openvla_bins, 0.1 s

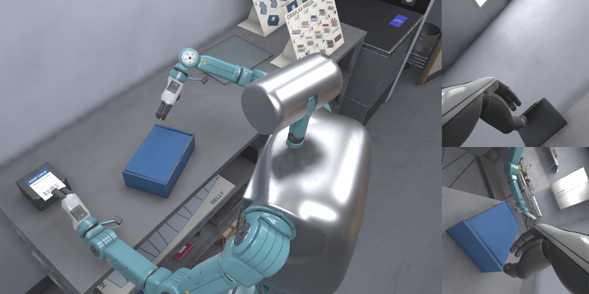R -206 -123 1340, -37 61 70, -33 62 -71, 25, tips 15 27 125, 21 66 125, 5 67 125. L -499 162 1149, -71 -14 69, 31 82 48, 22, tips 15 -28 124, 21 -65 125, 4 -65 125. Base. Camera 1040, 2 -68 -73

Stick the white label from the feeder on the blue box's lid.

128 128 128 128 128 128 65 128 128 128 128 128 128 128 128 128 123 126 131 128 128 128 52 128 124 127 128 130 128 128 129 128 128 128 128
